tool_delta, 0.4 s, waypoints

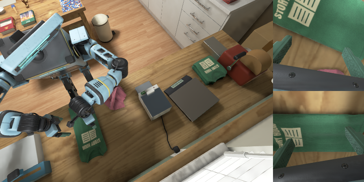R -477 752 126, 16 98 9, -64 4 77, 103. L -331 756 167, -17 98 -8, -61 -4 79, 103. Base. Camera 874, -6 91 41, 100 7 0

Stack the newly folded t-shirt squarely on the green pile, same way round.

R500474537501497527507 L496497532499503524507 B500500500
